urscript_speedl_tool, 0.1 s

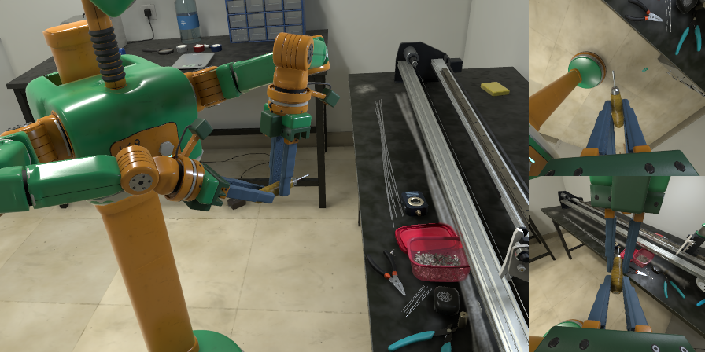R -44 431 648, 71 54 45, 54 -1 -84, 19. L -13 430 668, -17 98 -11, 55 0 -84, 19. Camera 661, -5 52 85, 100 9 0

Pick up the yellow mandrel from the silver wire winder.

speedl(in_tool([0.000, 0.000, 0.000, 0.00, 0.00, 0.00]), a=5) # right
rq_move(255) # right
speedl(in_tool([0.003, 0.004, -0.004, -0.01, -0.03, -0.02]), a=5) # left
rq_move(132) # left
